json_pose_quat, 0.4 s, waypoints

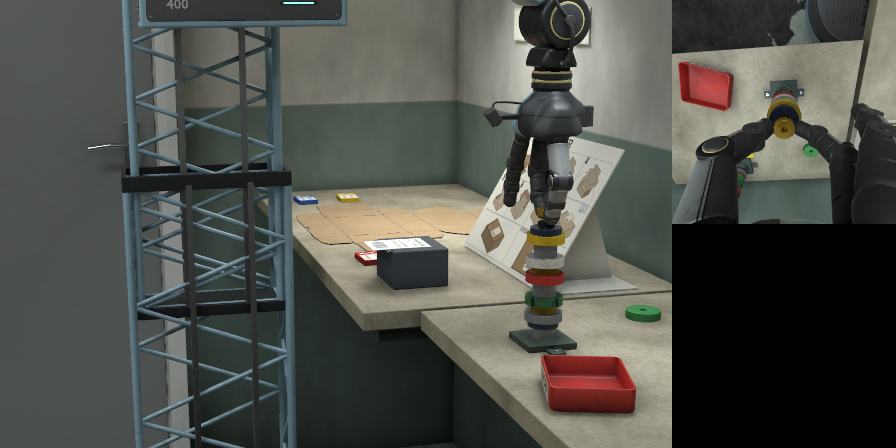R 492 473 221, 0 -1 -100, -100 9 0, 24, tips 0 -25 176, 30 96 176, 0 23 178, -30 95 176. Base. Camera 1917 -149 511, -96 20 -20, 20 98 -1
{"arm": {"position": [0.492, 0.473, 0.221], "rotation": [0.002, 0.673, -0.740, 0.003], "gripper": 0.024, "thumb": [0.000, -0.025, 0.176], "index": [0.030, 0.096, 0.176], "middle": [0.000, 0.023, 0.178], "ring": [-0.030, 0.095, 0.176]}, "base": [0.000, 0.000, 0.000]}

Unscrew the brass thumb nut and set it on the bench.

{"arm": {"position": [0.492, 0.473, 0.222], "rotation": [0.003, 0.894, -0.449, 0.000], "gripper": 0.009, "thumb": [0.000, -0.013, 0.172], "middle": [0.000, 0.003, 0.171]}}
